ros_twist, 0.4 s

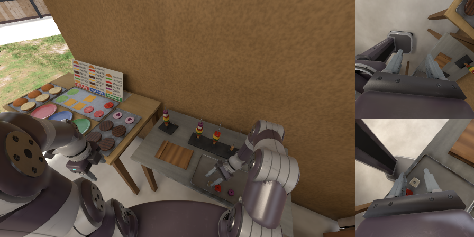R 318 -185 79, -25 65 -72, 93 37 1, 46. L 245 311 382, 0 0 -100, 100 -9 0, 60. Base. Camera 22 1 908, 68 1 -73, 1 -100 0

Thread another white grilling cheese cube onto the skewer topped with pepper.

right_twist: {linear: {x: -0.006, y: 0.000, z: -0.012}, angular: {x: 0.00, y: 0.00, z: 0.03}}
right_gripper: {position: 0.046}
left_twist: {linear: {x: 0.000, y: 0.000, z: 0.000}, angular: {x: 0.00, y: 0.00, z: 0.00}}
left_gripper: {position: 0.060}
cmd_vel: {linear: {x: 0.000, y: 0.000}, angular: {z: 0.000}}
